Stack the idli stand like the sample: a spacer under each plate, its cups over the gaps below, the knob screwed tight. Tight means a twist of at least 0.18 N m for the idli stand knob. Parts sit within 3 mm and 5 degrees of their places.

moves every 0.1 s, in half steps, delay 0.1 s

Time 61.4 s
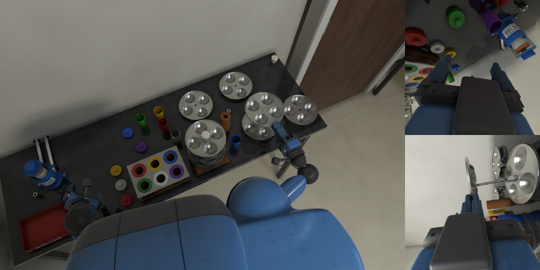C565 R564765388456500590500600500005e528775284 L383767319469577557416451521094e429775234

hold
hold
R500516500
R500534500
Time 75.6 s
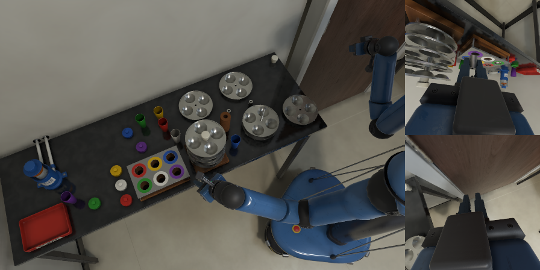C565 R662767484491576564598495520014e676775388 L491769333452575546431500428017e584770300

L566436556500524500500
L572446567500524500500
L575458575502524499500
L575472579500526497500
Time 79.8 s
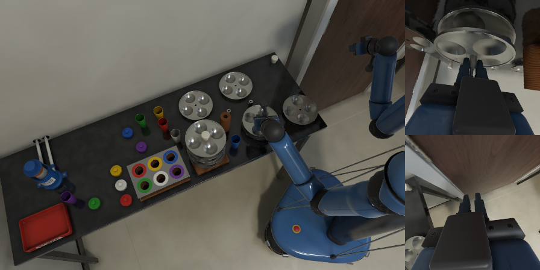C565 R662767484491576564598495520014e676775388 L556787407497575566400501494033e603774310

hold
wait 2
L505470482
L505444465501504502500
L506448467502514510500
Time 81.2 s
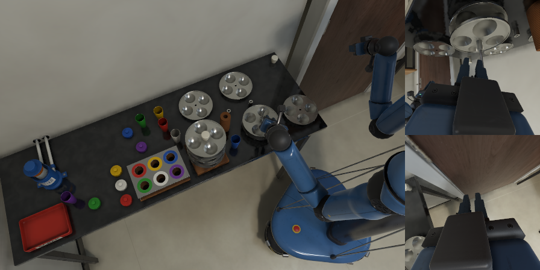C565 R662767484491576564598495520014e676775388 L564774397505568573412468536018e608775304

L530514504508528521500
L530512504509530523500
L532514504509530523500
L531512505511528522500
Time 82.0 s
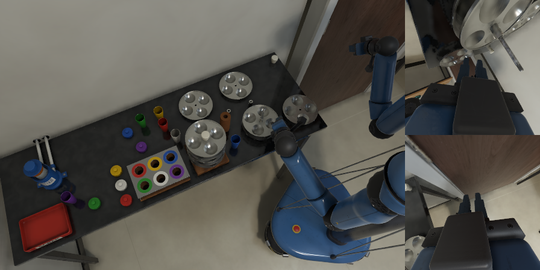C565 R662767484491576564598495520014e676775388 L577780399515562577448439559018e614775296

L532510507512528524500
L532512507513528522500
L532512504513528522500
L532510504513526522500
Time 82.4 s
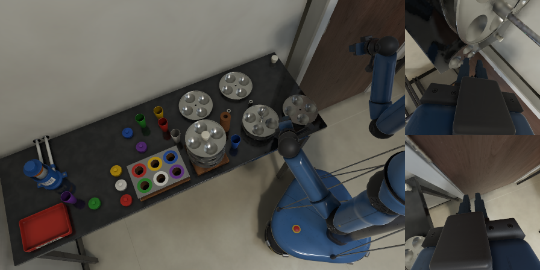C565 R662767484491576564598495520014e676775388 L583782400521557579473426561018e617775293

L532512504513526522500
L530514504513526522500
L530514504515526524500
L527516503515524521500
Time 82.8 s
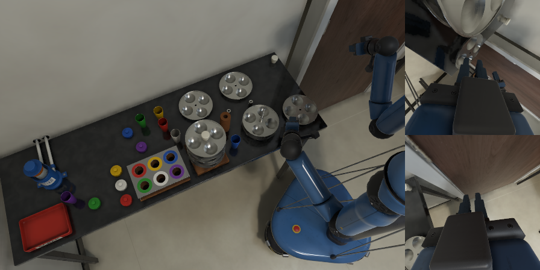C565 R662767484491576564598495520014e676775388 L590785401527554580499417556018e618775291

L523516501513520518500
L514516500509514513500
L510514500507510510500
L506512501
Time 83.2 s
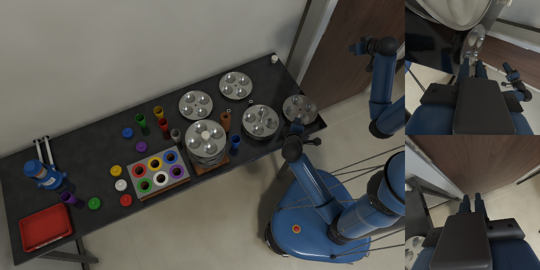C565 R662767484491576564598495520014e676775388 L595789402532550581517414547018e619775289

L504510499
hold
hold
hold
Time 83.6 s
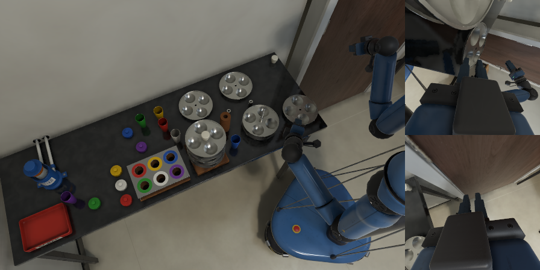C565 R662767484491576564598495520014e676775388 L595790402532550580519413547018e619775288

L500518503
L501536504
L503542508
L505538514
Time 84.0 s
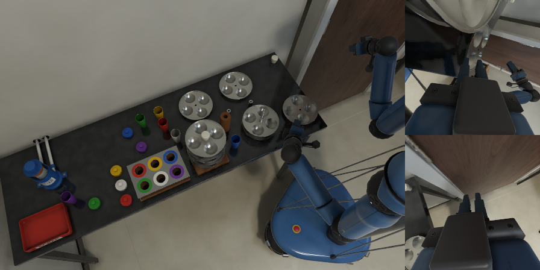C565 R662767484491576564598495520014e676775388 L596795402532550580518413547018e619775288

L507528520
L509516523
L509506520
L506502515
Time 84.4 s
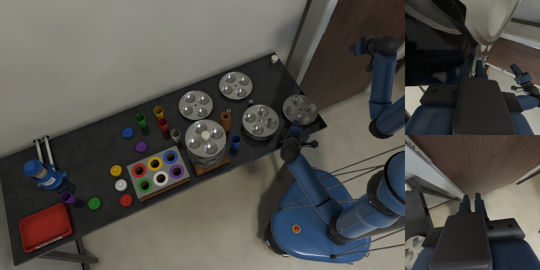C565 R662767484491576564598495520014e676775388 L597800407532550581518413546017e618775290

hold
hold
hold
L502502503500500500483
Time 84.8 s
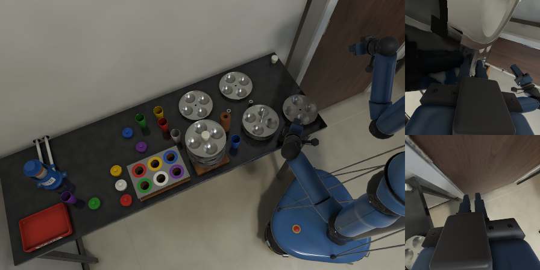C565 R662767484491576564598495520014e676775388 L598800408532550580518413547017e617775291

hold
hold
hold
hold
hold
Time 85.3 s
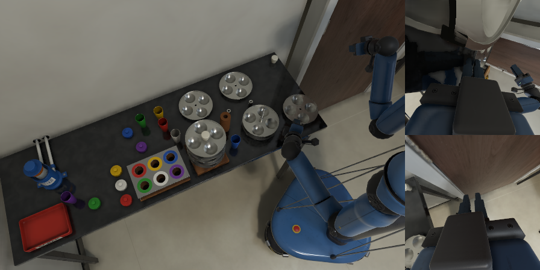C565 R662767484491576564598495520014e676775388 L598801409532550581519413546006e617775291

L499502498
hold
hold
hold
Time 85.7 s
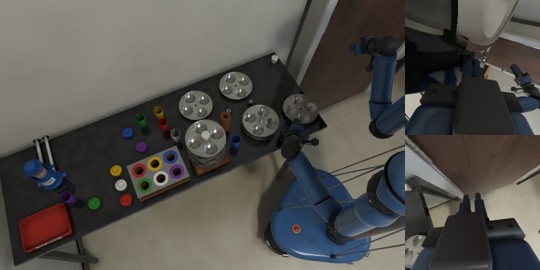C565 R662767484491576564598495520014e676775388 L598801408532549581518413546006e617775291

L500488500506500498500
L500474500514500495500
L500462500517500493500
L501456502521500492500
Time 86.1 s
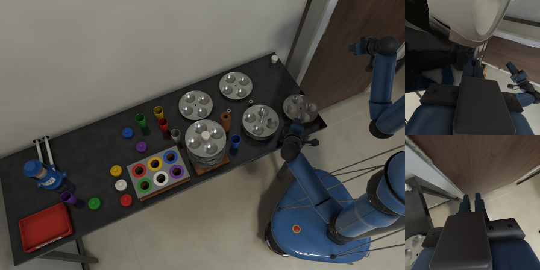C565 R662767484491576564598495520014e676775388 L598796408534542584516409539005e618775290

L501450502525500490500
L500448500528500488500
L498446501529500489500
L497446500527500490500
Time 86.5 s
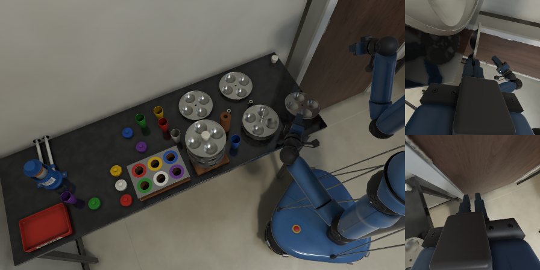C565 R662767484491576564598495520014e676775388 L598785409536522591508402520005e620775288

L485440496517496493500
L468434489509492496500
L445430480508488497500
L426432471508484497500
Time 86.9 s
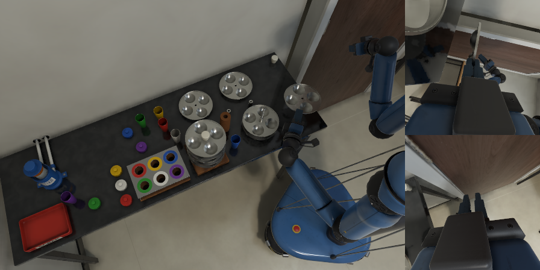C565 R662767484491576564598495520014e676775388 L589769405530511595503401510005e621775288

L414434468509482499500
L410440466509482499500
L409450461508482497500
L411460453509482499500
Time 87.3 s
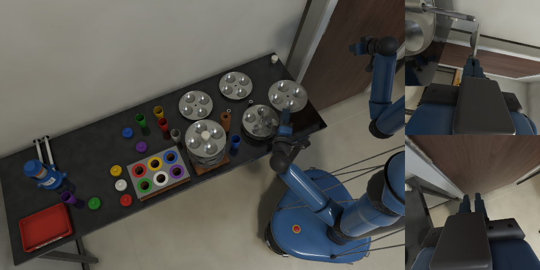C565 R662767484491576564598495520014e676775388 L571759398519506598501400506005e620775292

L415474450509482499500
L427490451509484499500
L450510464506490498500
L472522481
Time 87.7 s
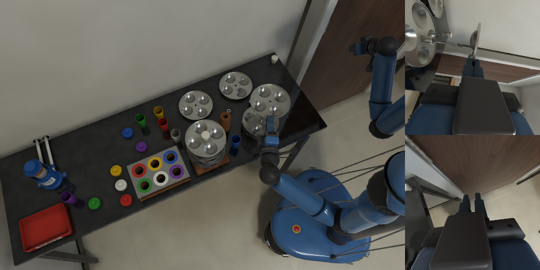C565 R662767484491576564598495520014e676775388 L555757388508500600500400500005e620775294

L488520494502498499500
L496512498500498500500
hold
hold
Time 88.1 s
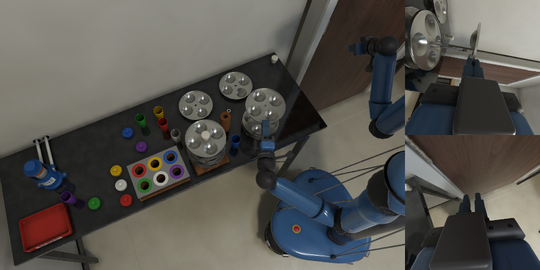C565 R662767484491576564598495520014e676775388 L554759387507501600500400501005e620775294

hold
L500506500500500500500
L500514500496500501500
L502516499
L503514500496500501500
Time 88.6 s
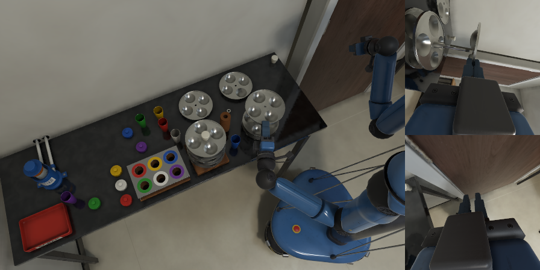C565 R662767484491576564598495520014e676775388 L554762387507503600500400503005e621775294

L500512500
L500508500
L500504500
L500502503
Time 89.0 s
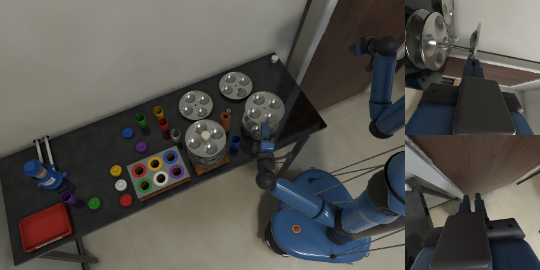C565 R662767484491576564598495520014e676775388 L554764387507504600500400504005e621775294

hold
L499500498
L500502497
L502502496
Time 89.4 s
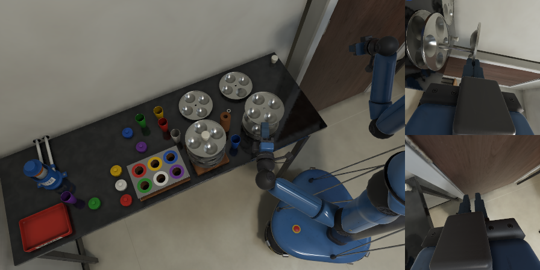C565 R662767484491576564598495520014e676775388 L554764387507504600501400504005e621775294

hold
L502502499
L501506502
L500508500
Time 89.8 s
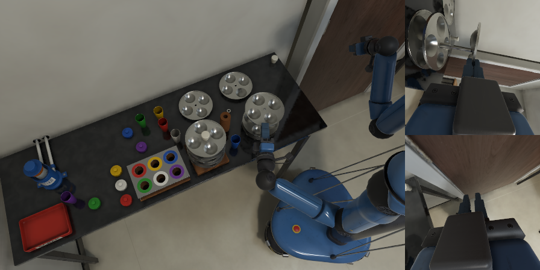C565 R662767484491576564598495520014e676775388 L555765387507504600501400504005e621775293

hold
L500500500
hold
hold
L500516500
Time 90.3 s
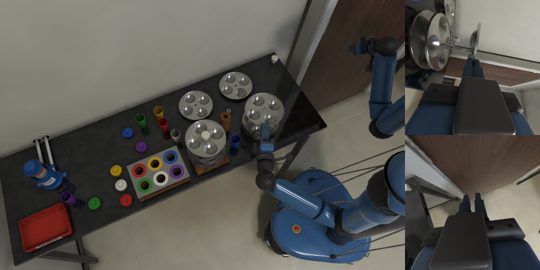C565 R662767484491576564598495520014e676775388 L555766387507504600501400504005e621775293

L500534500
L502546499
L502550499
L500548500
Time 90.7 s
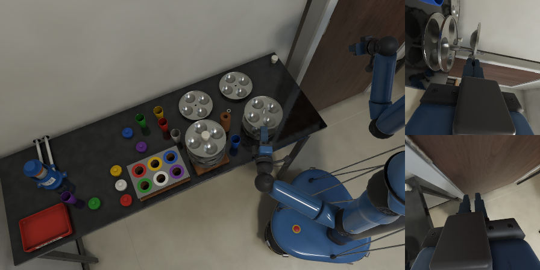C565 R662767484491576564598495520014e676775388 L555777387507504600501400504005e622775293

L500542500
L500530500
L499522498500500500510
L500512500500500500509
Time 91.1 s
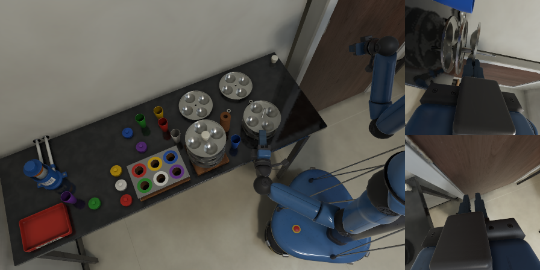C565 R662767484491576564598495520014e676775388 L554783387507504600500400504005e622775293

L500502500
hold
hold
hold
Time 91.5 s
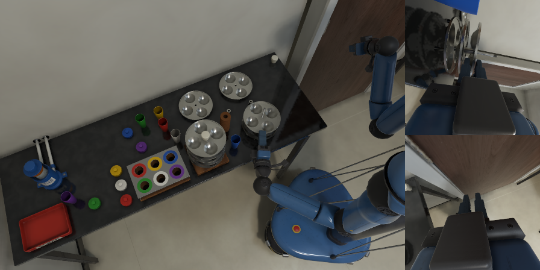C565 R662767484491576564598495520014e676775388 L555783387507504600501400504014e622775293

hold
L500500493
L500500486
L498500480
L499498478
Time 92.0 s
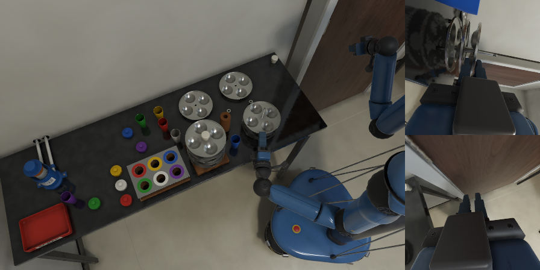C565 R662767484491576564598495520014e676775388 L554783384507504600501400504014e623775293

L500498486
hold
hold
hold
R470500489498502511519 L493480480500498503500
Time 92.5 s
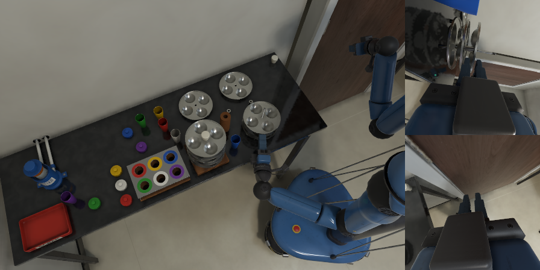C565 R662767484491576564598495520014e676775388 L554783382507504600501400504014e624775293

R438502478495502521500 L486460463497494507500
R418504467494504529500 L477456460493488515500
R411506465491504533500 L471460466488482521500
R407508465488504535500 L468464471486478525500
